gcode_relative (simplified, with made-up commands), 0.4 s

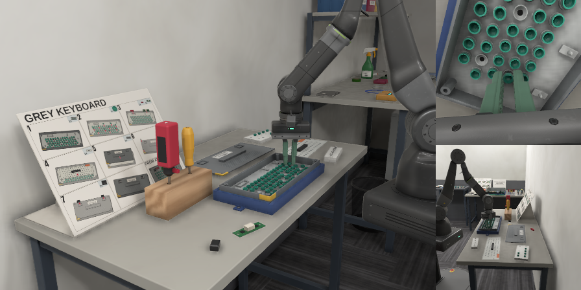R 401 160 43, 0 0 -100, 70 72 0, 12. Base. Camera -374 1085 448, 74 -61 -28, -64 -77 -2

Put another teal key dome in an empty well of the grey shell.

G91 G1 X0.0 Y0.0 Z0.0 A0.0 B0.0 C0.0 S19.8
